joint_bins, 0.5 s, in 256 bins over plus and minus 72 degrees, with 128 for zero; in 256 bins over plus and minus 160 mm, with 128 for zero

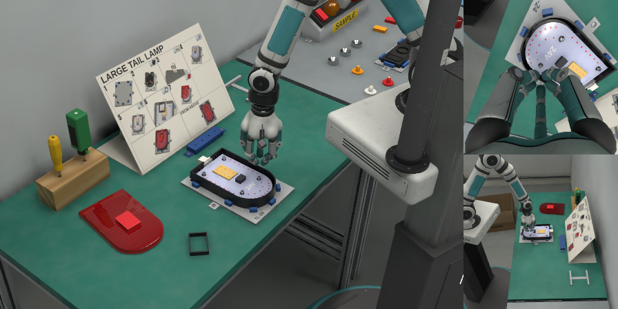R joints -42 31 130 0 19 41, 346 260 106, 0 0 -100, 100 1 0, 18, tips 0 -17 146, 16 -5 147, 10 14 147, -10 13 146, -16 -5 147. Torso joints 780. Base. Camera -697 1049 1140, 65 -44 -62, -55 -84 2

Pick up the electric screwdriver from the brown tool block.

128 123 129 128 131 128 28 128 128 128 128 128 128 128 128 128 128 128 128 128 128 128 128 128 128 128
